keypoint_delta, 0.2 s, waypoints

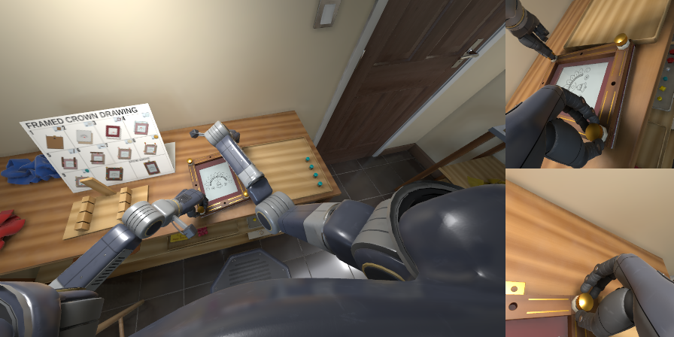R -112 609 502, -1 100 0, 13 0 99, 23, tips 15 27 125, 24 65 125, 6 65 125, -10 43 56, -22 42 51. L -196 613 210, 0 100 0, -44 0 -90, 17, tips 17 -31 124, 24 -64 126, 6 -62 125, -9 -40 60, -21 -39 54. Base. Head -13 57. Camera 1467, 0 84 54, 100 0 0

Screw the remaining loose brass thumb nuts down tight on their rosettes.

R501501500517500497482500504t500499500i500501500m500501500r500499501l501499502 L500501500502500518502499482t498490497i499508497m500505498r499499497l500499498 B500500500 E500500
